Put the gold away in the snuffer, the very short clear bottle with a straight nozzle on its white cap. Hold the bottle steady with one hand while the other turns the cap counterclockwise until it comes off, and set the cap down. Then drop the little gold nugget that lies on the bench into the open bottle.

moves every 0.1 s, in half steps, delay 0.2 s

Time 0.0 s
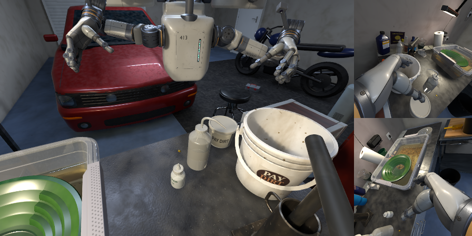C535 R432530377553561441417526451096t515488623i521606624m504606625r487607622l472604602e402518477 L570538378426564478479509597096t515512623i521394624m504394625r487393622l472396602e623549464

hold
R500496500 L500494500
R500482500e500482500 L500482500e500482500
R500466500e500464500 L500466500e500466500
R500452500e500458498 L500454500e500456498
R500450500e499460496 L500450500e501454496
R500456500e500462498 L500458500e502458498
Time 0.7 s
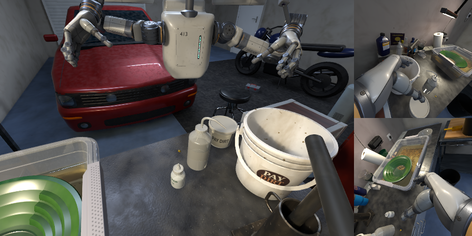C535 R432524377553561441417526451096t515488623i521606624m504606625r487607622l472604602e402514477 L570532378426564478479509597096t515512623i521394624m504394625r487393622l472396602e623545463

R500466500e500464500 L500466500e500464500
R500466500e500464500 L500466500e498464500
R500464500e500458502 L500462500e498462502
R500472500e501458506 L500470500e499466504
R500486500e501474506 Le499480504
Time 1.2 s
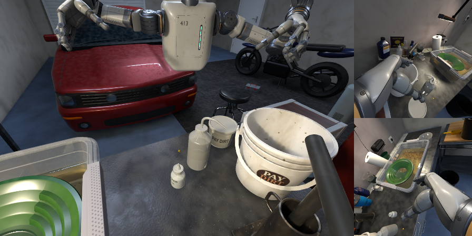C535 R432514377553561441417526451096t515488623i521606624m504606625r487607622l472604602e402504476 L570522378426564478479509597096t515512623i521394624m504394625r487393622l472396602e623534463

hold
hold
hold
hold
hold
Rr500499500
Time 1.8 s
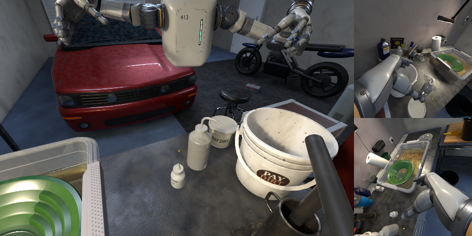C535 R432510377553561441417526451096t515488623i521606624m504606625r487607622l472604602e402498477 L570518378426564478479509597096t515512623i521394624m504394625r487393622l472396602e623530464

Ri501500500m501500500r500482501l500495503
Ri502500500r501452490l503467506
Rm502500500r502437461l507440489
Ri502500500r502455449l507441460
Rr501481460l502468454
Rr501497479l501494468
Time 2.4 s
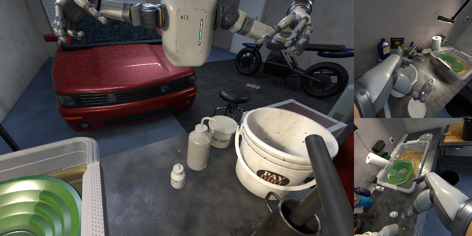C535 R432510377553561441417526451096t515488623i523605624m505606625r489548599l478557603e402498477 L570518378426564478479509597096t515512623i521394624m504394625r487393622l472396602e623530464

Rr501499493l500501491
Rr501500495l501500498
Rr500500498l501500498 Li499500500m500505500r500501500
Rl501500498 Li497500500m500529496r500518501l500505503
Li495500500m501554477r501547490l503533506
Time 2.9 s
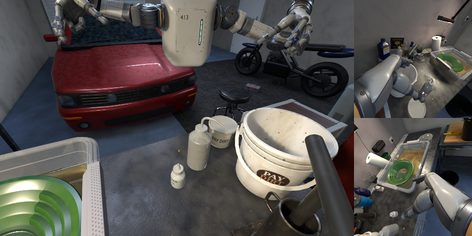C535 R432510377553561441417526451096t515488623i524605624m506606625r490540567l478538562e402498477 L570518378426564478479509597096t515512623i521394624m504394625r487393622l472396602e623530464

Rl500500499 Li495500500m502554460r502563461l507560489
Lm502533455r502546449l507559460
Lm501511470r501520456l502532454
Ll501506468
Lr501500493l500498490
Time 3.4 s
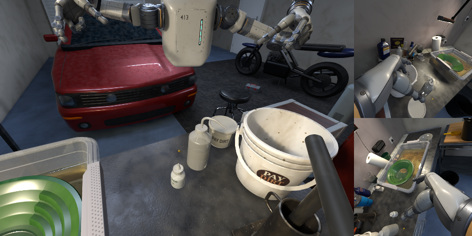C535 R432510377553561441417526451096t515488623i524605624m506606625r490540566l479539560e402498477 L570518378426564478479509597072t515512623i515395624m506456582r489459580l478461581e623530464

Lm500500499r501500498l501500498
Ll501500498
Lr500500499
hold
Rt500503501i500496501m500496500
R509514492500496498500t500512501i500485501m500488500
R521532482498488498500m500488500
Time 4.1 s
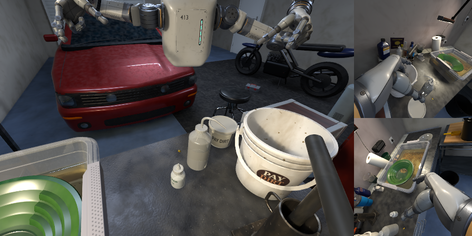C535 R432510377553561441417526451096t515488623i524605624m506606625r490540566l479539560e402498477 L570518378426564478479509597072t515512623i515395624m506456575r490460566l479461560e623530464

R535554469495480497500t500513500i500489500m500488500
R544570461493476495500t500505500m500495500
R551580456493472493500t500506500i500497500m500495500
R552580454493472493500t500504500i500499500m500499500
R552580454491472496500t500512500i500496500m500496500r500501498l500501498
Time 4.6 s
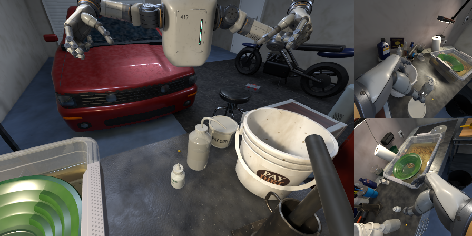C535 R441523370564557449427526437073t515503624i524589626m506591625r490540566l479539560e402499474 L570518378426564478479509597072t515512623i515395624m506456575r490460566l479461560e623530464

R552580454491472496500t500503500i500499500m500499500r500501500l500501500
R552580452491474498500t500499500m500498500
R552580452491476498500i500501500r500500501l500500501
R554580451489478498500
R554580449488478500500
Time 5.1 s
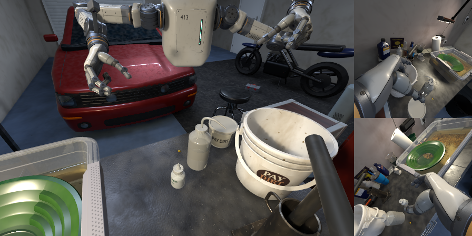C535 R456545358578551464447523418064t515508624i524587626m506588625r490541566l478540560e400505457 L570518378426564478479509597072t515512623i515395624m506456575r490460566l479461560e623530464

R553576447488480500500
R553574447486484503500
R553574447485488505500
R555574445483490505500
R551578448483492505500
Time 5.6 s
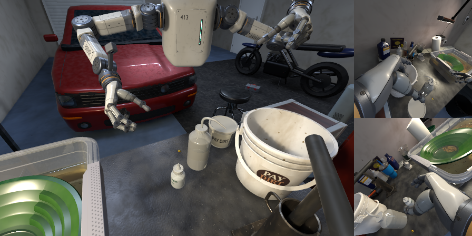C535 R472566345584548474464513408066t515507624i524587626m506588625r490540566l478539560e405518437 L570518378426564478479509597072t515512623i515395624m506456575r490460566l479461560e623530464

R546582455483492505500
R538582464484492503500
R528574474488492502500e553544468
R515558485494494501500e539520470
R508540490496496501500e529512478
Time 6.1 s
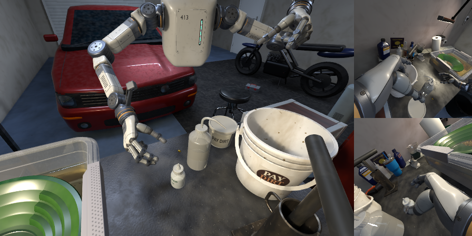C535 R484586334585547475472499404066t515507624i524587626m506588625r490540566l478539560e420539425 L570518378426564478479509597072t515512623i515395624m506456575r490460566l479461560e623530464

R505528495e520510488
R502518498498500502500e511506494
R500508498e506502497
R500502500500500500500e502502500
R500500500
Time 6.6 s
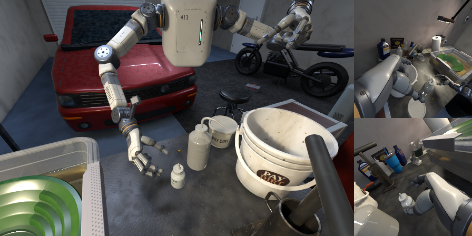C535 R486597332585547477476495403066t515507624i524587626m506588625r490540566l478539560e428543419 L570518378426564478479509597072t515512623i515395624m506456575r490460566l479461560e623530464

hold
hold
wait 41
R506512499
R512524498
R520538498
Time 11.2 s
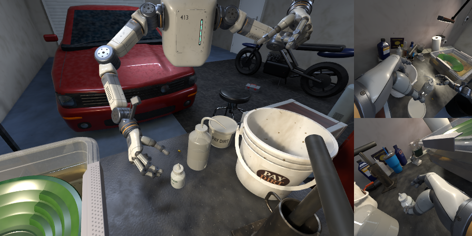C535 R486597332585547477476495403066t515507624i524587626m506588625r490540566l478539560e428543419 L570518378426564478479509597072t515512623i515395624m506456575r490460566l479461560e623530464

R526548497
R530544496
R528530495
R526520495
R524512496
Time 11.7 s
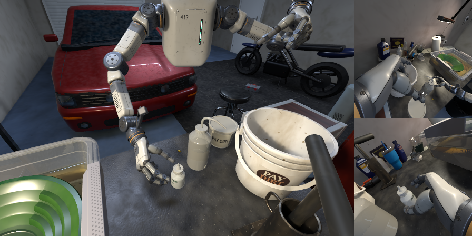C535 R492607331585547477477495403066t515507624i524587626m506588625r490540566l478539560e437549417 L570518378426564478479509597072t515512623i515395624m506456575r490460566l479461560e623530464

R517506495
R511504496
hold
hold
hold
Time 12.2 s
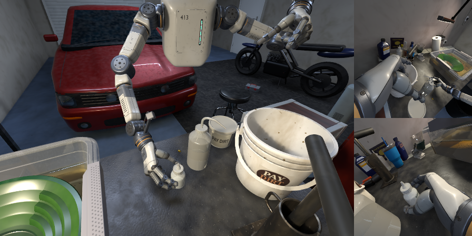C535 R498610330585547477476495403066t515507624i524587626m506588625r490540566l478539560e444551415 L570518378426564478479509597072t515512623i515395624m506456575r490460566l479461560e623530464

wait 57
Rt500504500i500497500m500496500 Lt500497501i500506501
Rt500505500i500496500m500495500 Lt500488502i500517502
Rt500505500i500496500m500495500 Lt500489501i500517501
Rt500505500i500495500m500495500 Lt500487500i500513500
Rt500504500i500495500m500495500 Lt500491500i500504500
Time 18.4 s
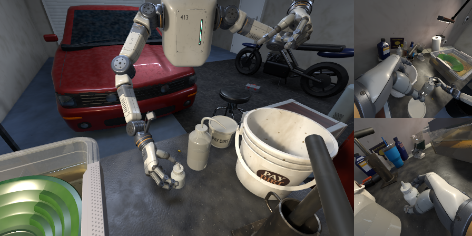C535 R498610330585547477476495403061t515509624i524585626m506585625r490540566l478539560e444551415 L570518378426564478479509597065t515509624i515402625m506456575r490460566l479461560e623530464

Rt500504500i500495500m500495500 Lt500489500i500506500
Rt500504500i500495500m500495500 Li500511500m500500499r500500499l500500499
Rt500504500i500495500m500495500 Lt500499500i500502500r499500500
Rt500504500i500495500m500495500 Lt500497500i499500500r499500500
Rt500499500i500494500m500495500 Li500497500r500500501
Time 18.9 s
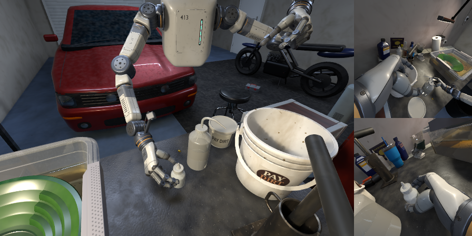C535 R498610330585547477476495403049t515515624i524578626m506578625r490540566l478539560e444551415 L570518378426564478479509597041t515492625i515416625m506456575r490460566l479461560e623530464

Rt500504499i500497499m500498499
R500502500t501523496i499490498m500490497r500500498l501500498 Lm500500501
Rt504540487i498483495m500483493r500500497
Rt504546482i497479494m500479492l501500497
Rt504544483i497478494r500500497
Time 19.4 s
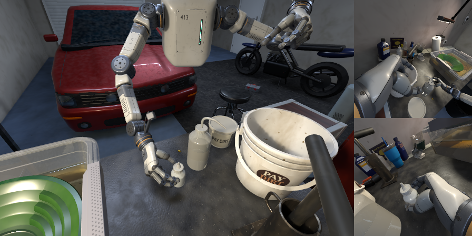C535 R498610330585547477476495403042t515517624i524573625m506574625r490540566l478539560e444551415 L570518378426564478479509597036t515488625i515418625m506456574r490460566l479461559e623530464

Rt504544482i497476493m499477491r500500497l501500498
R500502500l501500498
Rm499477491r500500497l500500498
hold
Rt503544481r500500497l500500498
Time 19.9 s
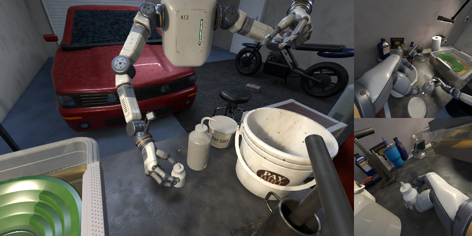C535 R498610330585547477476495403038t516520624i524572625m506573625r490540562l479540556e444551415 L570518378426564478479509597036t515488625i515418625m506456575r490460566l479461559e623530464

hold
Rr500501498l500501498
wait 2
Rr499501499l500501499
R500498502
R500490502500498500500
R500474500t503544482r500501499l500501499
R500460498500498500500
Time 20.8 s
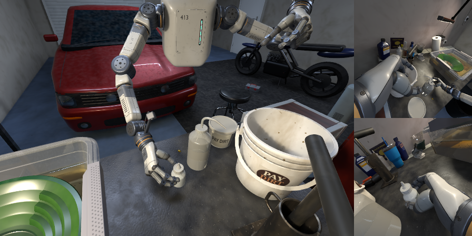C535 R498610330585547477476495403038t516520624i524572625m505573625r490541557l478541552e443551415 L570518378426564478479509597036t515488625i515418625m506456575r490460566l479461559e623530464

R500442502500496500500
R499426508498494500500
R499412518498492500500
R501404528498492500500
R501404538496494501500
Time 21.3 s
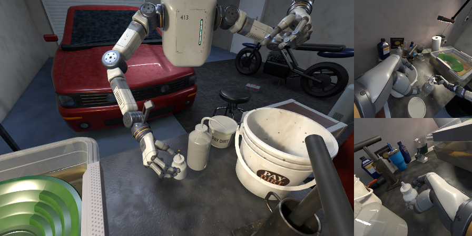C535 R498597331586547479479494402036t516521624i524571625m505572625r490542556l478542551e434546417 L570518378426564478479509597036t515488625i515418625m506456575r490460566l479461559e623530464

R503408550494494501500
R505412558492494499500 L491506498500506502500
R508416564492494499500 L481514495502514502500
R515424568494494501500 L470522493505524503500
R526432573496494501500 L462528491505530505500
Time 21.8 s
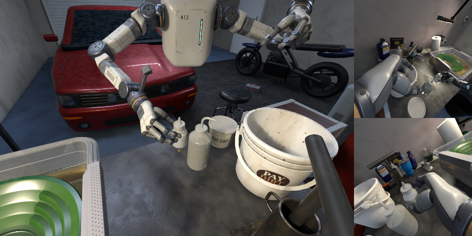C535 R497574341586548481484490402036t515521624i524571625m505572625r490542556l478542551e419540427 L570518378426564479480509598036t515488625i515418625m506456575r490460566l479461559e623530463

R544444573498492498500 L455532490505534505500
R558456573500488498500 L455532490505534505500
R572472568504486499500 L455532490505534505500
R578486561508488499500 L455532490505534505500
R583496554508488499500t502543482m501478492r500501500 L453532490505534507500
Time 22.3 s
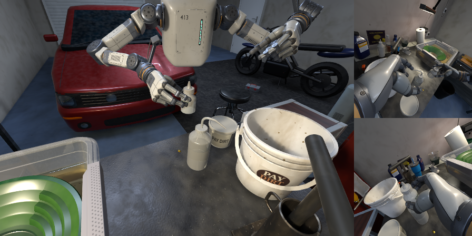C535 R506555362587547485491486401036t515521624i524571625m505572625r490542556l478542551e414541436 L559526377420560505509504600036t515488625i515418625m506456575r490460566l479461559e617537452

R578504547508488499500 L456532492505534507500
R564506537508488499500 L453532490505534505500
R543504525506492499500 L453532490505534505500
R521504512 L456530492505532505500
R507502505t507543482 L458528492503530506500
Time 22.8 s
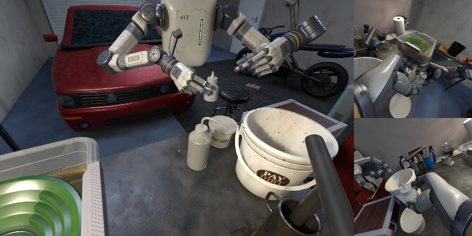C535 R527554376588547498501493400036t513521624i525571625m506573625r490543556l478542551e425550431 L546534375424555534541501591036t515488625i515418625m506456575r490460566l479461559e607542438

L464522494503524504500
L475518497502516502500
L487510498500508502500
L496502499
L500500498500500500500
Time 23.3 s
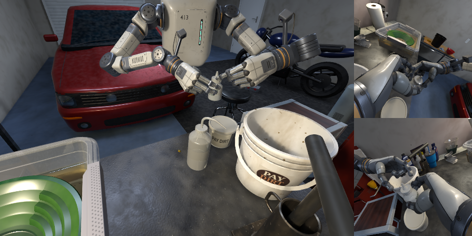C535 R530554378588547500503495400036t513521624i525571625m507573625r490543556l478542551e427552430 L536541374433550554563500578036t515488625i515418625m506456575r490460566l479461559e597543427

Rt508543482m499477491
L500500500
Lt500497500i500504500
L499504504500496498500t500496500i500505500
L496508509501492496500t500496500i500505500
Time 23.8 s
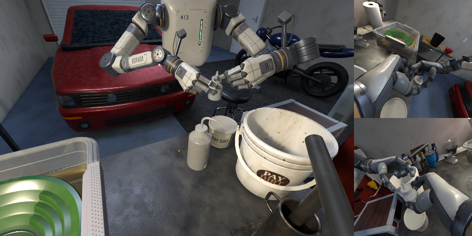C535 R530554378588547500503495400036t515521624i525571625m506573625r490543556l478542551e427552430 L536541374433550555564500577036t515488625i515418625m506456575r490460566l479461559e596543427

L492512514501488496500t500496500i500505500
L491516518501484496500t500496500i500505500
L491516516501486496500t500496500i500505500
L492510512501490496500t500496500i500505500
L497506507500494498500t500495500i500505500
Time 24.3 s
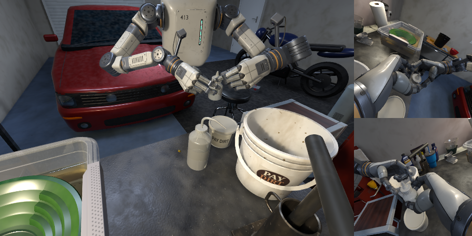C535 R530554378588547500503495400036t516521624i525571625m506572625r490543556l478542551e427552430 L534544376430552549557498582027t515483625i515425625m506456575r490460566l479461559e599546432

Lt499495500i499504500
Lt499495500i499500500
Lt500495500
Lt500494500i500499500
Lt500494500
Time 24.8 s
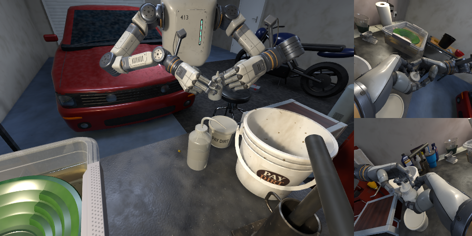C535 R530554378588547500503495400036t516521624i524571625m506572625r490543556l478542551e427552430 L533545378428553546552497585018t515476625i515430626m506456575r490460566l479461559e601547435

Lt501487496i502515496m500500499r500500499
Lt503471489i505532489m500500497r500500497l500500498
L500500500500494500500t505458478i507544478l501500497
L500500502500484500500t505457478m500500497r500500497
L501498504498476500500m500500497r500500497l501499497
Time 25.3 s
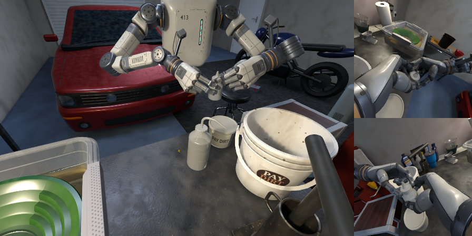C535 R530554378588547500503495400036t516521624i524571625m506572625r490543556l478542551e427552430 L533545378429553546552497585014t515472625i515430625m506456574r490460566l479461559e601547435

L503500504498470500500i505542478m500500497r500500497
L503500504498466500500t507460479i506543478m500500497r500500497l500500498
L503500504498464498500m500500497r500500497l500500498
L503500504498462498500
L502498502498462500500t511460480m500500497r500499497l500499498
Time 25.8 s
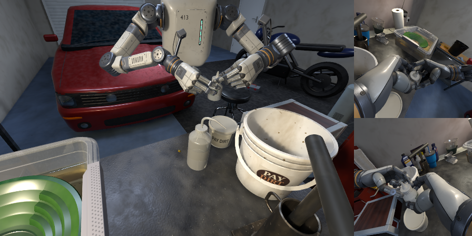C535 R530554378588547500503494400036t514521624i525571625m506573625r490543556l478542551e427552430 L533546379420553529532497595012t512470624i517430625m506456569r490460561l479460555e606549444

L502498502498462500500
Ri496476492m499474490 L502500502496462501500t514461481m500500497l500499498
Rt512540483m499473489 L502500502496462501500
L502498502498462498500t516461481i506543478m500499498r499499499l500499499
L502498500498462498500
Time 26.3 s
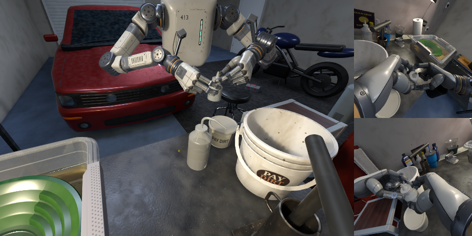C535 R530554378588547501504494400036t510523623i525572626m507576626r490543556l478542551e427551430 L533546379416554501500498600011t508469623i517431625m506456565r490459557l479459552e610549453

Rt514540483i495475492 L502498500496460501500e468540512
L502500500496460501500t518462481r500498499
Rt516540483i495475491m498472488 L502498500496460499500
L502498500498466498500t518461480i506543478
Rm498476490 L500500502498476500500
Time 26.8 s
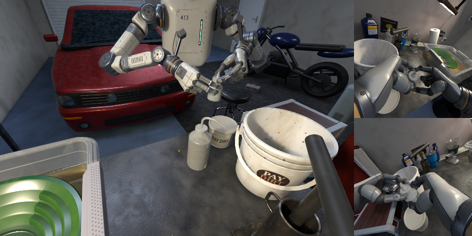C535 R530554378588547501504494400036t510523623i525572626m508576626r490543556l478542551e427551429 L533546380420554474469500595011t508469622i517430625m506455563r490458556l478458551e605556457

Rt501544481i497476492m498480491 L498500502500486500500t505462481
Rt497544482i497477493m499482493
Rt495544481i498477493m501483493 Lt500465482i509545477
hold
Rt494542483i499478493m501483493 Lt500466483i509543480
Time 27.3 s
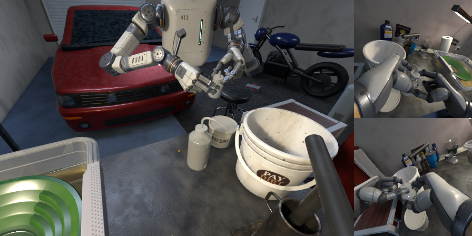C535 R530554378588547500503494400034t526521624i523571625m504569624r490543556l478542551e427552430 L534546379427554458451501587011t523468623i514428625m506455563r490457556l478458551e598562456

Rt492536487i498481495m500486494 Lt499472488i507537485
Rt491532490i498484496m501488496 Lt498476491i506533488
Rt492529491i498486496m501489496 Lt498479492i505530490
Rt495526492m501489496 Lt500479492i505528491
Rt497525493i498487497 Lt502478492i504525492
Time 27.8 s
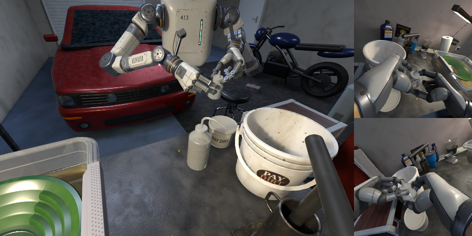C535 R530554378588547500503494400036t520520624i524571625m505571625r490543556l478542551e427552430 L533546379427554458451501587013t519470624i514429625m506455563r490457556l478458551e598562456

Rt499524493i498488497m500489496 Lt503478493i504524493
Rt499523494i498489498m500489497 Lt503478493i504523493
Rm500490497 Li504522493
Rt499523495i498490498 Lt503478493
hold
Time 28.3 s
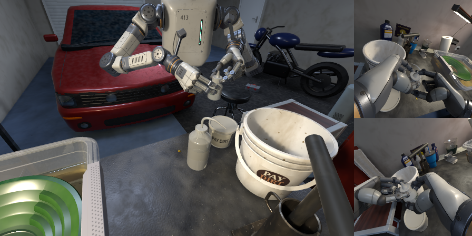C535 R530554378588547500502495400037t515520624i524571625m506572625r490543556l478542551e427552430 L533546379427554458451501587014t516473624i515431625m506455563r490457556l478458551e598562456

Rt500522495 Lt501487497i501513497
Lt500498500i500502500
Lt500502500i500498500
Lt501503500i501496500
Lt501510499i501492500m500501502r500501501l500501501
Lt500510499i500490500m500501505r500501502
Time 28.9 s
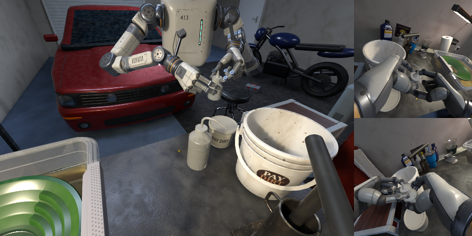C535 R530554378588547500502494400038t515519624i524571625m506572625r490543556l478542551e427552430 L533545379427554458451501587017t515475625i515430625m506455563r490457556l478458551e598562456

Lt499507500i499495500m500502507r500502506l501502505
L500502500i499500500m500501507r500501504l501501504
Lm500500506r500501507
Lt500499500i500501500l501502503
L500500500504500497500m500500503r500501504l501501503
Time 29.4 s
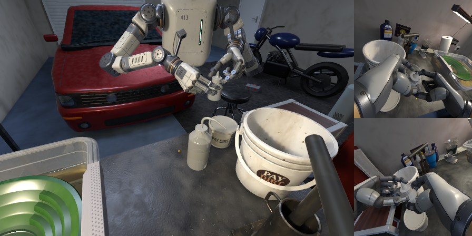C535 R530554378588547500503495400038t514520624i524571625m506573625r490543556l478542551e427552430 L533545379427554458451501587030t515484624i515422625m506457570r490459561l479460555e598562456

L500498498510504488500r500500502
L499494494518510476500m500500501r500500501
L497486493522516463500l500500501
L495480493522520455500l500500501
L493478495521522451500e501412398
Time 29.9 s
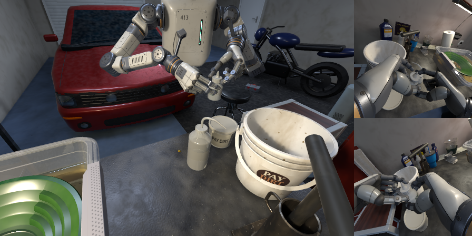C535 R530554378588547500503494400038t514520624i524571625m506573625r490543556l478542551e427552430 L533545379431564465454499589029t515484624i515423625m506457574r490460566l479461558e598559449

R500500500t502522495 L493482495519524450500e507392409
L495486493517526448500e506390426
L493490495513530451500e500396443
L491494496510532453500e494402456
L493496497508536456500e490416467
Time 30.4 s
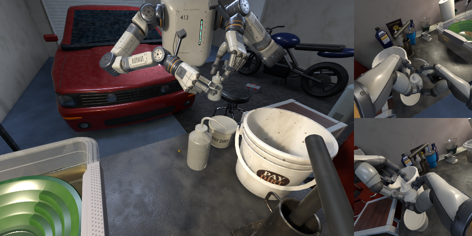C535 R530554378588547500503495400038t514520624i524571625m506573625r490543556l478542551e427552430 L533542378464593492473498596029t515484624i515422625m506457574r490460566l479461559e598535423

L493498497503544461500
L496498499500552469500
L496500501499556486500
L500504500502558498500
L502510500503560504500
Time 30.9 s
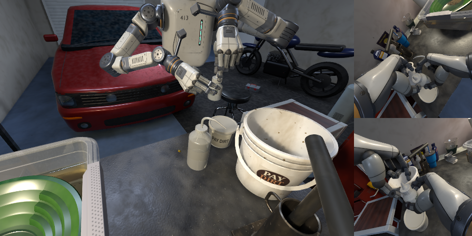C535 R530554378588547500503495400038t514519624i524571625m506573625r490543556l478542551e427552430 L532542378502600504511496599029t515484624i515422625m506457574r490460566l479461559e597517416

L502512500501556504500
L500508500500540502500
Rt503522495 L500502500500524502500
L500502500500510500500
hold
